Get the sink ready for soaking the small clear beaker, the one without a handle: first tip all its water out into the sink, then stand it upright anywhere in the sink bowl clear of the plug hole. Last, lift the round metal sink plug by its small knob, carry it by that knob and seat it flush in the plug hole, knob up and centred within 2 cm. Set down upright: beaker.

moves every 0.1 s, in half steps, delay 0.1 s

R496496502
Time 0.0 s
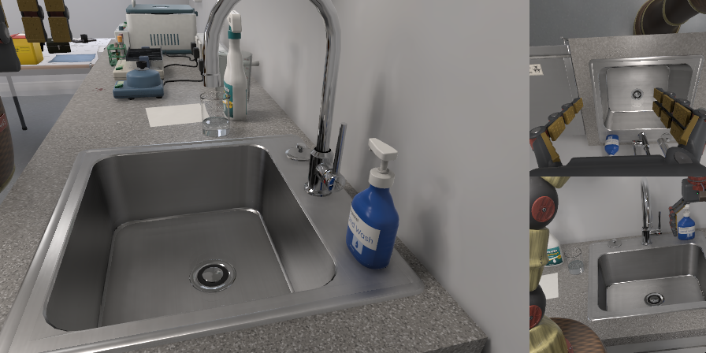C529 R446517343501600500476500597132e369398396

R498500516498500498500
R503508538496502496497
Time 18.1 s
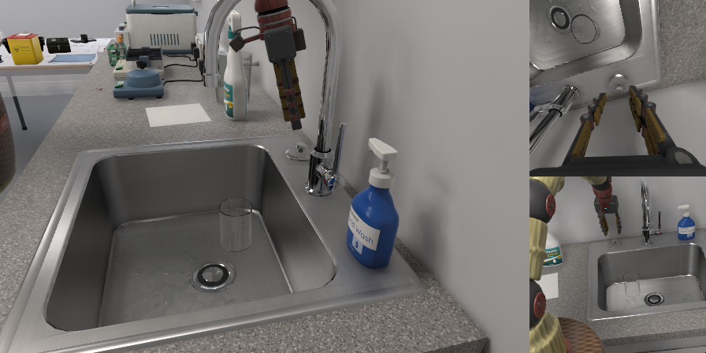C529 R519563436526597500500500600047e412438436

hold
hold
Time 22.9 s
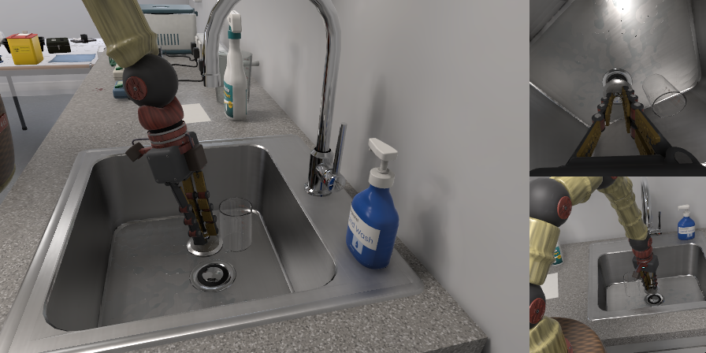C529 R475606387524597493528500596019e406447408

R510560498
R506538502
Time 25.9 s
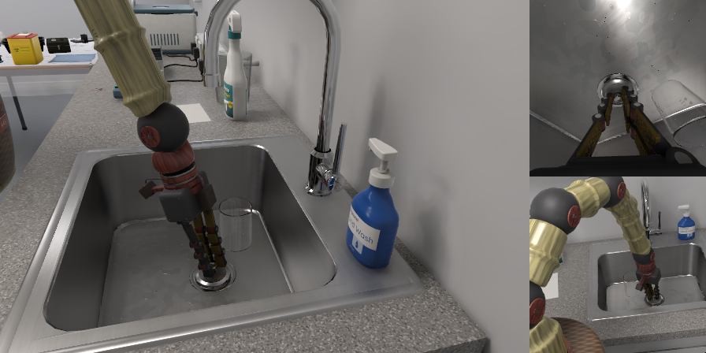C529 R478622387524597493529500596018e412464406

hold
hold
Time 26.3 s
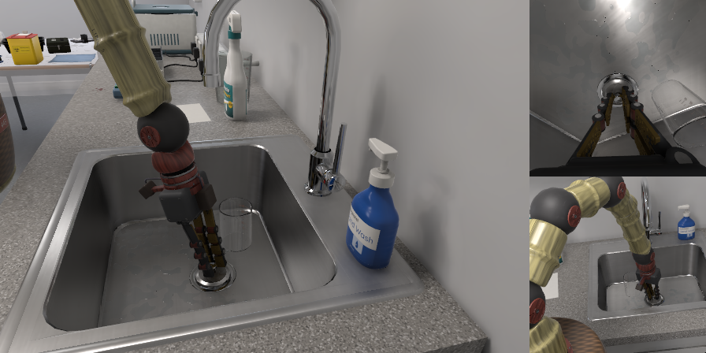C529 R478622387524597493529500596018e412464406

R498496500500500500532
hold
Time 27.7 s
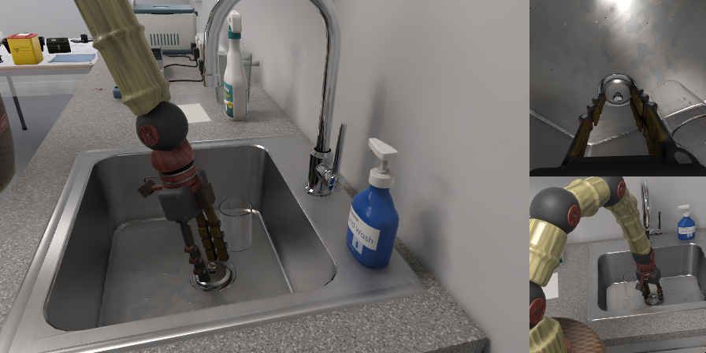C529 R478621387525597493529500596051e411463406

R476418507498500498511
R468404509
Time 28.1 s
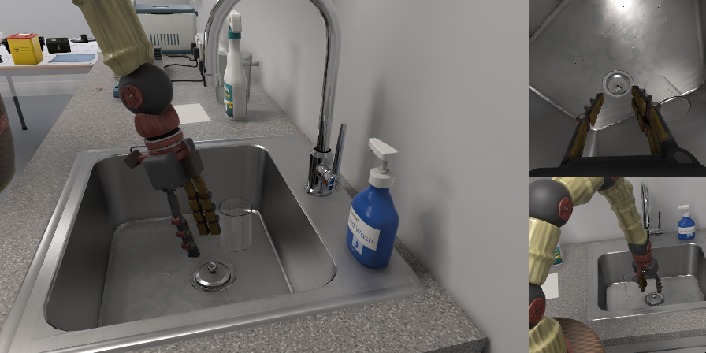C529 R473604388527596492529500596061e407448408

R454394513498500496511
R458398511498500496500
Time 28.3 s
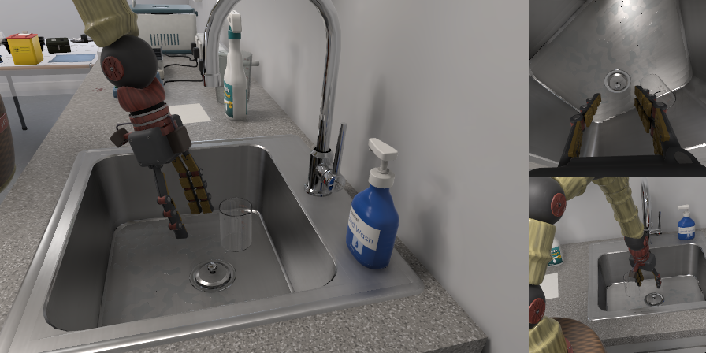C529 R470596389528596492529500596070e402438409

R462410511500500496507
R470426509500500496500
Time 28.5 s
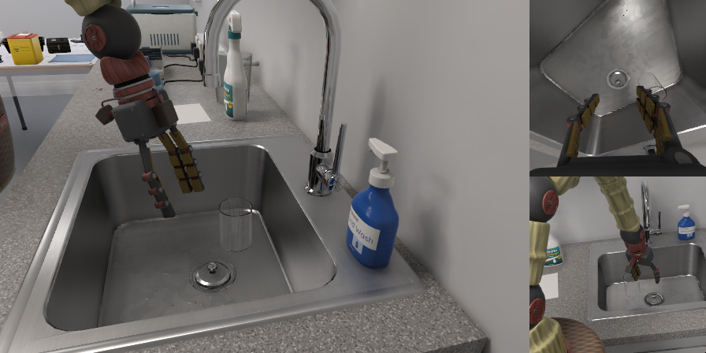C529 R466586390530595491529500596077e397428411

R476444507
R484464504
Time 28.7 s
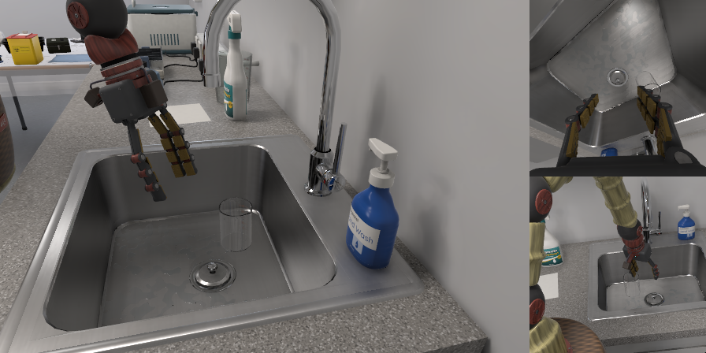C529 R462577392532594491529500596080e392421412

R492482502
hold
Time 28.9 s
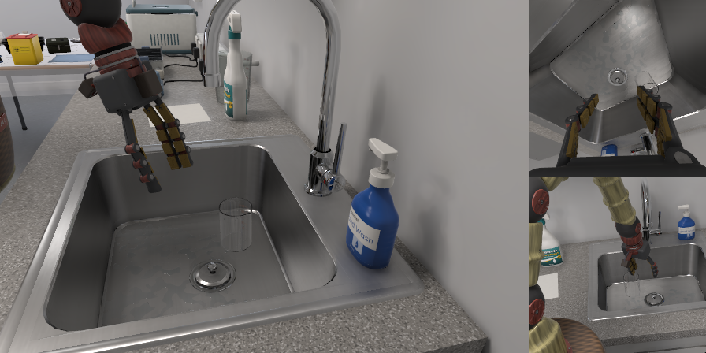C529 R461575392532594491529500596080e389418413

hold
hold
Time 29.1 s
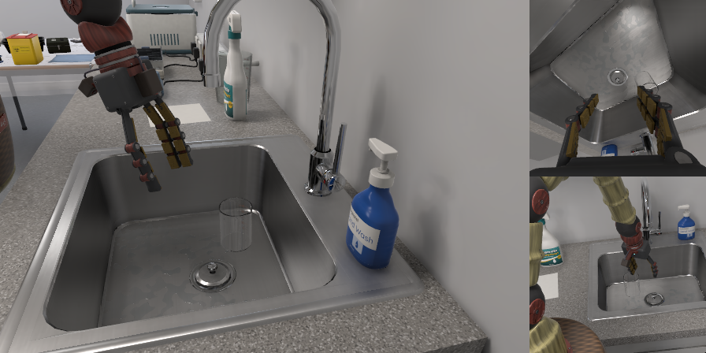C529 R461574392532594491529500596080e389418413

hold
hold
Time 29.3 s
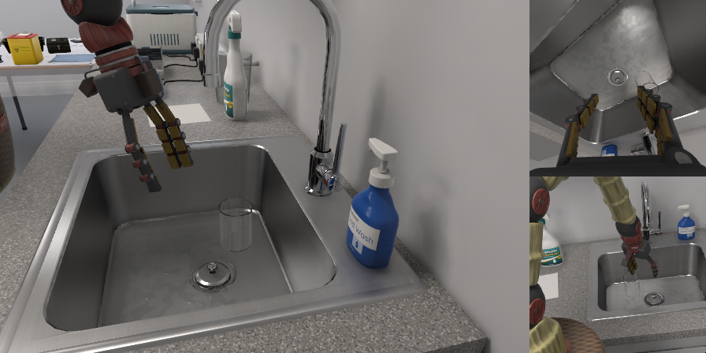C529 R461574392532594491529500596080e389418413

hold
hold
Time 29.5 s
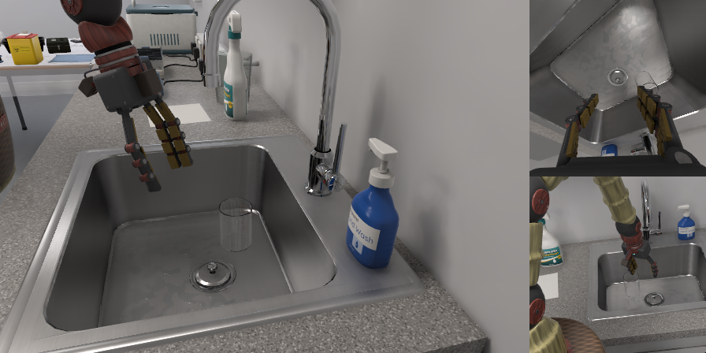C529 R461574392532594491529500596080e389418413

hold
hold
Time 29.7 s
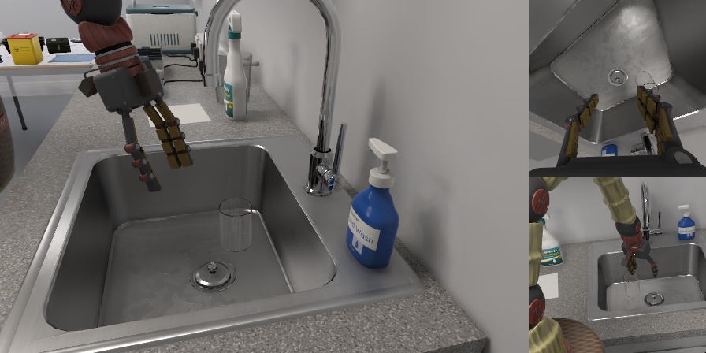C529 R461574392532594491529500596080e389418413

hold
hold
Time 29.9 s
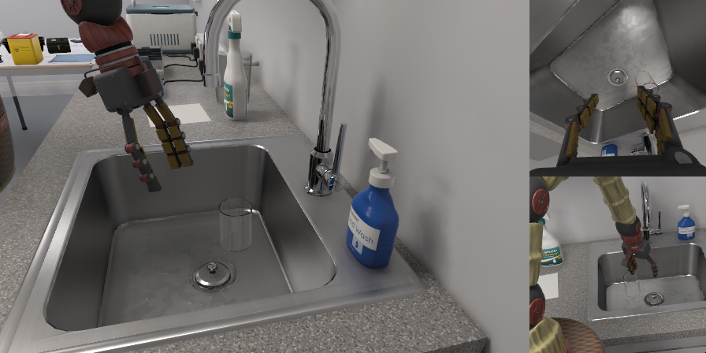C529 R461574392532594491529500596080e389418413

hold
hold
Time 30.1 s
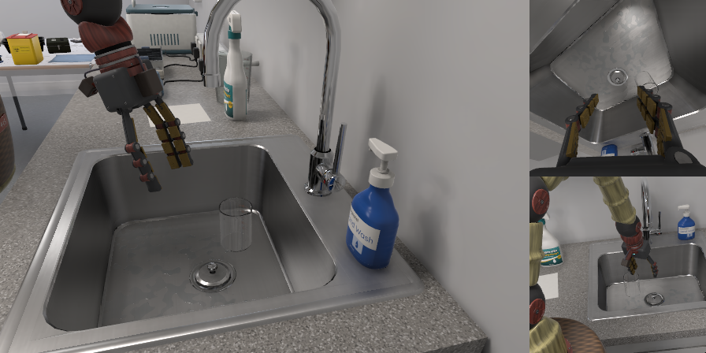C529 R461574392532594491529500596080e389418413

hold
hold
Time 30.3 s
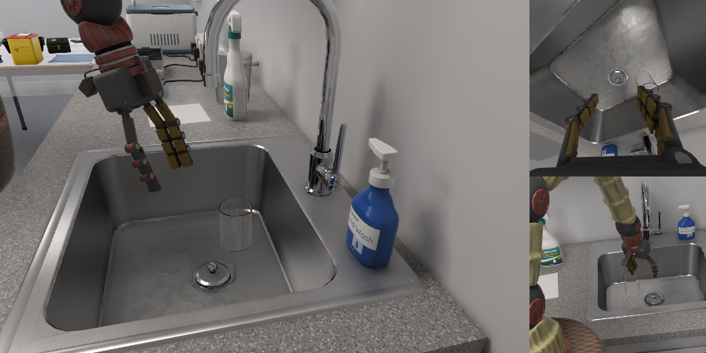C529 R461574392532594491529500596080e389418413

done
